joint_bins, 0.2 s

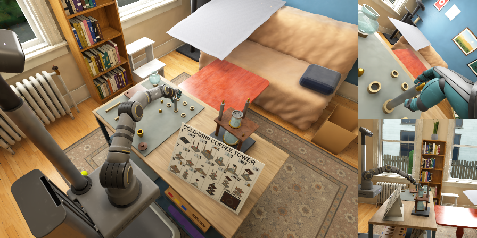R joints -40 65 -21 57 -7 18 36, 660 289 123, 16 2 -99, 98 12 16, 40, tips 13 13 105, 18 66 105, 4 65 105. Torso joints 586. Base. Camera -29 -431 1063, 46 47 -75, 70 -71 -1

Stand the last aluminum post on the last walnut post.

128 128 128 128 128 128 128 93 128 133 128 128 124 128 128 124 128 128 128 128 128
